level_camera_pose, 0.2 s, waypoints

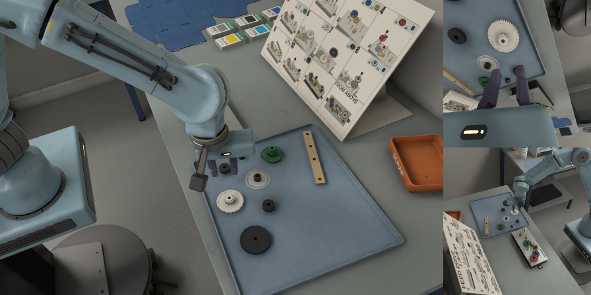R -72 516 422, 1 100 2, -100 1 -3, 28. Base. Camera 589, -9 73 68, 99 12 0
R482629356501600502400501497028 B500500500

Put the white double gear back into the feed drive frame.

R483633349501600501400501497028
